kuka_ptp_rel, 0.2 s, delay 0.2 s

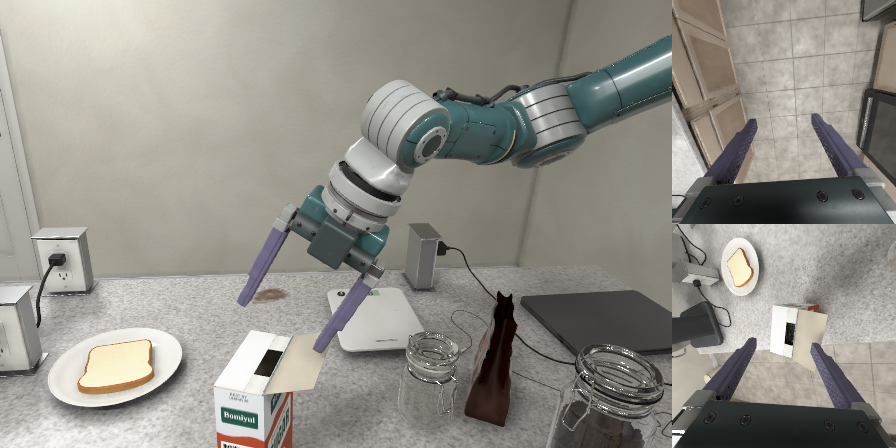R joints 48 32 -50 82 31 -83 -34, 479 -234 257, 42 -16 -89, -83 32 -45, 80. L joints 60 46 -59 75 68 -92 22, 397 295 267, 0 0 -100, 0 100 0, 80. Torso joints 869. Camera 501 172 516, -16 -92 -36, -99 15 4

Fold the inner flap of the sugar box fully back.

R: PTP_REL {A1 -0.22, A2 -0.46, A3 -0.31, A4 -1.71, A5 -1.17, A6 2.37, A7 0.00}
